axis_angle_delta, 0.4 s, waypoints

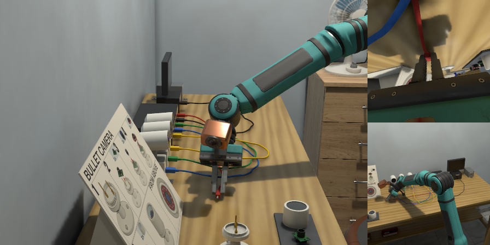R 561 628 22, -19 64 -74, -96 -28 1, 11. Base. Camera 117 1820 617, 40 -86 -31, -91 -42 1

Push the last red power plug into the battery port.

position: -11.2 -9.5 1.7; rotation: -0.03 -0.09 1.00 3.8; gripper: 0.0
base: 0.0 0.0 0.0
